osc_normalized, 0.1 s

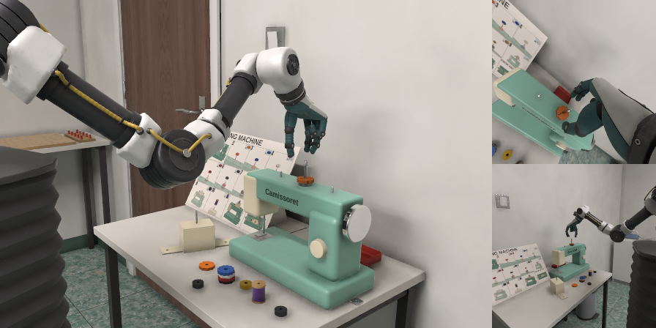R 574 -439 321, -1 1 -100, 97 -25 -1, 56, tips 15 11 124, 24 82 125, 7 82 125, -10 40 66, -21 38 59. Base. Camera -429 -879 559, 84 49 -24, 51 -86 1

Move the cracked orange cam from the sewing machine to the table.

[0.006, -0.013, -0.068, 0.000, 0.000, 0.000, -0.16, 0.000, 0.000, 0.000, 0.000, 0.000, 0.000, 0.000, 0.000, 0.000, 0.000, 0.000, 0.000, 0.000, 0.000, 0.000, 0.000, 0.000, 0.000]
